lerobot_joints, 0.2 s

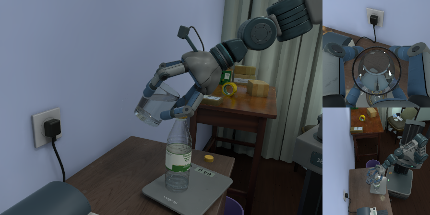R joints -50 97 15 104 -1 9 134, 566 -289 256, 55 -56 -61, -81 -19 -56, 71, tips 0 -45 157, 46 0 157, 0 45 157, -45 0 157. Torso joints 568. Camera 962 142 404, -66 -70 -28, -74 67 4
{"j1.pos": -49.8, "j2.pos": 96.7, "j3.pos": 14.8, "j4.pos": 104.2, "j5.pos": -1.2, "j6.pos": 8.8, "j7.pos": 134.3, "grip.pos": 45, "thumb_x.pos": 0.0, "thumb_y.pos": -45.2, "thumb_z.pos": 156.8, "index_x.pos": 46.4, "index_y.pos": 0.0, "index_z.pos": 157.2, "middle_x.pos": 0.0, "middle_y.pos": 45.3, "middle_z.pos": 157.1, "ring_x.pos": -44.6, "ring_y.pos": 0.0, "ring_z.pos": 157.3, "t1.pos": 568.0}

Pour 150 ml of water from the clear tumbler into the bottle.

{"j1.pos": -50.6, "j2.pos": 97.4, "j3.pos": 14.2, "j4.pos": 105.4, "j5.pos": -1.0, "j6.pos": 7.4, "j7.pos": 134.2, "grip.pos": 36, "thumb_x.pos": 0.0, "thumb_y.pos": -28.6, "thumb_z.pos": 152.5, "index_x.pos": 20.5, "index_y.pos": 2.0, "index_z.pos": 149.2, "middle_x.pos": -1.0, "middle_y.pos": 19.2, "middle_z.pos": 149.1, "ring_x.pos": -19.5, "ring_y.pos": 2.0, "ring_z.pos": 149.3, "t1.pos": 568.1}
